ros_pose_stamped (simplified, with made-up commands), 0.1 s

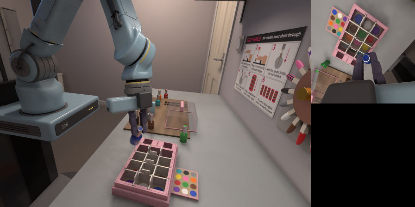R 520 -164 140, 17 -20 -97, -77 -64 0, 15. Base. Camera 604 -494 342, -14 92 -36, 98 18 6
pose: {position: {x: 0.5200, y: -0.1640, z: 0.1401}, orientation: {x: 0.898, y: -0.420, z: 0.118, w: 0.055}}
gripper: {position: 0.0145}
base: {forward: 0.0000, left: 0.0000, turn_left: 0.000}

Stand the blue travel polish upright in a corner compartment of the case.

pose: {position: {x: 0.5327, y: -0.1760, z: 0.1422}, orientation: {x: 0.905, y: -0.376, z: 0.184, w: 0.076}}
gripper: {position: 0.0000}
base: {forward: 0.0000, left: -0.0001, turn_left: 0.000}
